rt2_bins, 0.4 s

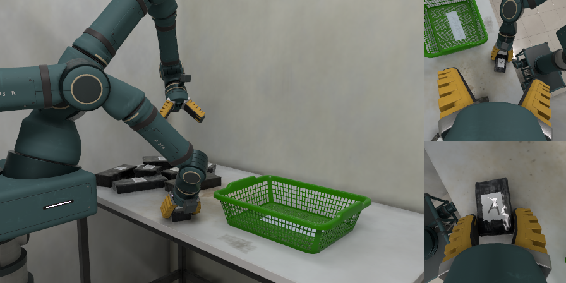R 151 461 776, -55 24 -80, 41 91 0, 58. L 61 551 1013, 56 -28 -78, -44 -90 0, 87. Camera 985 -271 1192, -68 71 -19, 72 70 1

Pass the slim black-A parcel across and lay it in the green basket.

0 128 128 142 128 128 128 119 128 128 128 128 128 128 0
